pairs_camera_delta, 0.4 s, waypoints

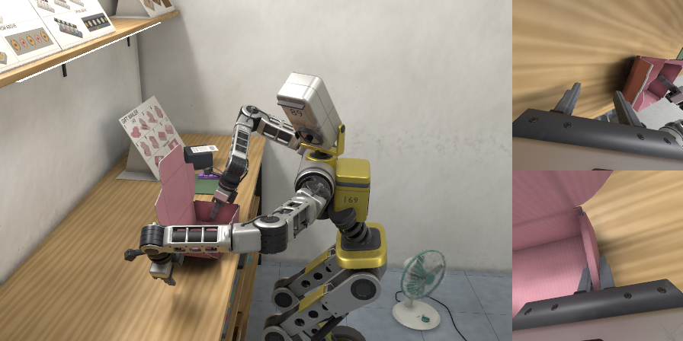R -149 154 1834, -40 81 42, 21 -37 91, 9. L -228 280 1451, 12 53 84, 17 -85 50, 60. Base. Camera 863, 0 -93 -37

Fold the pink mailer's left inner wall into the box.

R: position x=-1 y=+1 z=+1 rotation rx=+0.0 ry=+0.0 rz=-0.1 grip=-3 | L: position x=+12 y=+1 z=+60 rotation rx=-6.2 ry=-0.4 rz=+1.4 | base forward=+0 left=+0 turn_left=+0.0
